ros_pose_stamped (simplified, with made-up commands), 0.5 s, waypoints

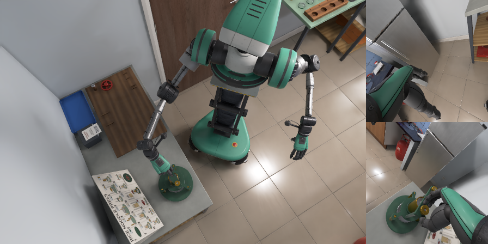R 617 -207 281, 0 -1 -100, 45 89 -1, 33, tips 15 23 124, 24 71 125, 7 70 125, -10 40 64, -21 39 58. L 226 441 121, -1 -1 -100, -98 -18 2, 96, tips 15 12 123, 21 -101 126, 4 -106 126, -13 -107 122, -28 -104 102. Base. Camera 837 48 1609, -35 -18 -92, -35 94 -5
right_pose: {position: {x: 0.6168, y: -0.2067, z: 0.2806}, orientation: {x: 0.232, y: 0.973, z: -0.007, w: 0.001}}
right_gripper: {position: 0.0328}
right_thumb: {thumb_x: 0.0145, thumb_y: 0.0227, thumb_z: 0.1240}
right_index: {index_x: 0.0241, index_y: 0.0705, index_z: 0.1251}
right_middle: {middle_x: 0.0067, middle_y: 0.0705, middle_z: 0.1249}
right_ring: {ring_x: -0.0100, ring_y: 0.0400, ring_z: 0.0643}
right_little: {little_x: -0.0215, little_y: 0.0386, little_z: 0.0584}
left_pose: {position: {x: 0.2258, y: 0.4411, z: 0.1208}, orientation: {x: 0.768, y: -0.640, z: -0.003, w: 0.007}}
left_gripper: {position: 0.0960}
left_thumb: {thumb_x: 0.0150, thumb_y: 0.0119, thumb_z: 0.1231}
left_index: {index_x: 0.0212, index_y: -0.1011, index_z: 0.1257}
left_middle: {middle_x: 0.0036, middle_y: -0.1060, middle_z: 0.1257}
left_ring: {ring_x: -0.0126, ring_y: -0.1072, ring_z: 0.1219}
left_little: {little_x: -0.0279, little_y: -0.1041, little_z: 0.1024}
base: {forward: 0.0000, left: 0.0000, turn_left: 0.000}

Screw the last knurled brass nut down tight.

right_pose: {position: {x: 0.6166, y: -0.2056, z: 0.2806}, orientation: {x: 0.152, y: 0.988, z: -0.002, w: 0.001}}
right_gripper: {position: 0.0197}
right_thumb: {thumb_x: 0.0156, thumb_y: 0.0332, thumb_z: 0.1226}
right_index: {index_x: 0.0232, index_y: 0.0643, index_z: 0.1244}
right_middle: {middle_x: 0.0066, middle_y: 0.0641, middle_z: 0.1241}
right_ring: {ring_x: -0.0100, ring_y: 0.0400, ring_z: 0.0638}
right_little: {little_x: -0.0206, little_y: 0.0391, little_z: 0.0577}
left_pose: {position: {x: 0.2256, y: 0.4412, z: 0.1208}, orientation: {x: 0.768, y: -0.640, z: -0.003, w: 0.007}}
left_thumb: {thumb_x: 0.0150, thumb_y: 0.0120, thumb_z: 0.1235}
left_index: {index_x: 0.0213, index_y: -0.1049, index_z: 0.1247}
left_middle: {middle_x: 0.0037, middle_y: -0.1062, middle_z: 0.1257}
left_little: {little_x: -0.0278, little_y: -0.1044, little_z: 0.1025}
base: {forward: -0.0001, left: 0.0000, turn_left: 0.000}
